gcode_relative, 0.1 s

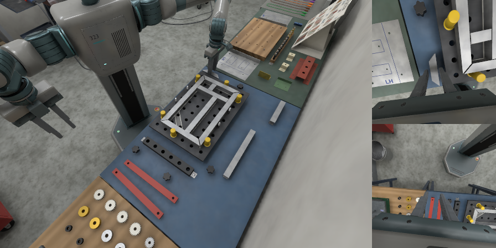R 425 -314 257, 0 0 -100, -24 97 0, 38. L 340 441 44, -1 0 -100, 25 -97 0, 36. Base. Camera 913 -157 755, -44 30 -85, 60 80 -2

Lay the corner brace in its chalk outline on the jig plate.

T2 G91 G1 X0.2 Y0.0 Z-6.1
